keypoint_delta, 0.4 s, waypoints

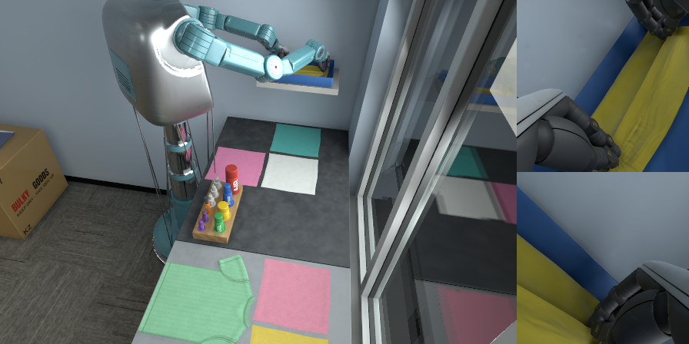R 328 808 1598, 25 95 17, 43 -27 86, 0, tips 13 47 121, 20 52 124, 3 52 124. L 131 813 1621, 5 100 1, -60 4 -80, 0, tips 15 -44 125, 22 -49 125, 6 -47 124. Base. Camera 1193, 1 68 73, 100 -2 0

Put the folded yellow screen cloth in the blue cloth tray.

R501500502t505516492i500487494m501494496 L498498501505499504505499504t504471486i497520490m499507496
